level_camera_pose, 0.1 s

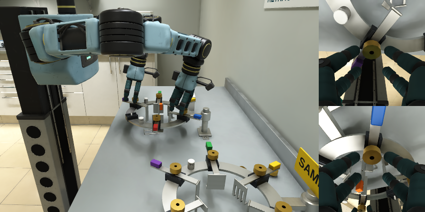R 70 316 741, -22 97 9, -39 0 -92, 33, tips 18 -25 131, 19 25 131, -19 25 131, -19 -25 131. L -116 316 849, -24 97 0, 1 0 -100, 34, tips 18 25 131, 19 -25 131, -19 -25 131, -19 25 131. Base. Camera 452, 0 39 92, 100 0 0
R518579435478597509461500408033t500500500i500500500m500500500r500500500 L471579462476597500501500400034t500500500i500500500m500500500r500500500 B500500500

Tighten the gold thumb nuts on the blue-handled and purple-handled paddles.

R517579433476597496514500401033m500499500r500500499 L472579460481597486560500420034r500499500
